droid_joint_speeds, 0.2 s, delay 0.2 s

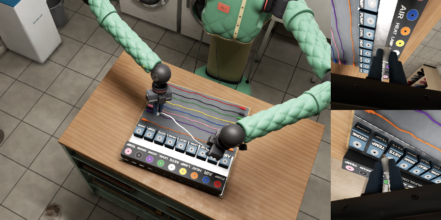R joints 110 44 -113 114 78 -65 31, 789 -157 159, 38 5 -92, -62 76 -21, 12. L joints 99 35 -94 79 109 -80 -46, 925 132 233, 0 -31 -95, 100 0 0, 12. Torso joints 656. Base. Camera 1513 183 1541, -47 -19 -86, -37 93 -1

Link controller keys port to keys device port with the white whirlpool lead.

[-0.20, 0.06, 0.11, 0.03, -0.55, 0.32, 0.74, 1.00, -0.21, -0.13, 0.12, -0.28, 0.34, 0.33, -0.29, 1.00, -0.013, 0.000, 0.000, 0.00]
